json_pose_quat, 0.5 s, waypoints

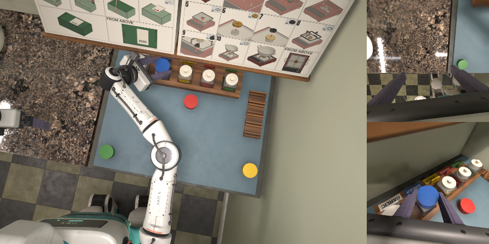R 705 -246 129, 43 -58 -69, -80 -60 1, 57. L 440 175 279, 0 0 -100, 0 -100 0, 128. Base. Camera 332 -328 1158, 15 0 -99, 2 -100 1
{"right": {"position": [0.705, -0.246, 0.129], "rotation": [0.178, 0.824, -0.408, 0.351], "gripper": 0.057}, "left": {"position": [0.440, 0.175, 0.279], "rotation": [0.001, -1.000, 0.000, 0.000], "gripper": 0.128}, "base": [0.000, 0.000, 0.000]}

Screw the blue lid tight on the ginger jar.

{"right": {"position": [0.704, -0.246, 0.128], "rotation": [0.191, 0.808, -0.439, 0.342], "gripper": 0.047}, "left": {"rotation": [0.000, -1.000, 0.000, 0.000]}}
